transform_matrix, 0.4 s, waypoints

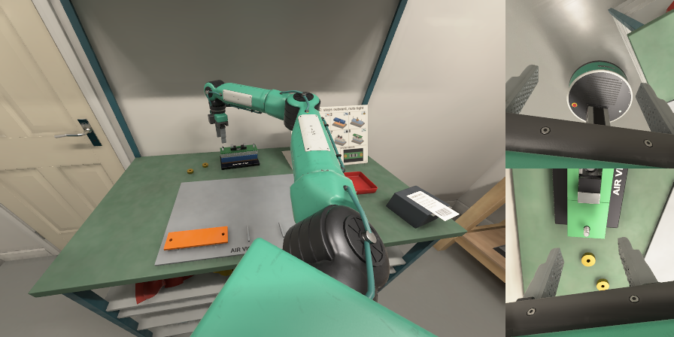R 621 -626 155, 0 0 -100, -85 52 0, 62. L 670 208 326, 0 0 -100, 0 -100 0, 110. Base. Head -58 36. Camera 102 -76 508, 43 -69 -59, -85 -53 0
right matrix: -0.520 -0.854 -0.001 0.621 -0.854 0.520 0.002 -0.626 -0.001 0.002 -1.000 0.155; gripper: 0.062
left matrix: 1.000 0.001 -0.003 0.670 0.001 -1.000 0.001 0.208 -0.003 -0.001 -1.000 0.326; gripper: 0.110
base: 0.000 0.000 0.000
head: -1.013 0.623

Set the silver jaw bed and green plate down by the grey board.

right matrix: -0.695 -0.719 -0.008 0.569 -0.719 0.695 0.002 -0.682 0.004 0.007 -1.000 0.146; gripper: 0.070
left matrix: 1.000 0.001 -0.002 0.670 0.001 -1.000 0.000 0.208 -0.002 0.000 -1.000 0.326
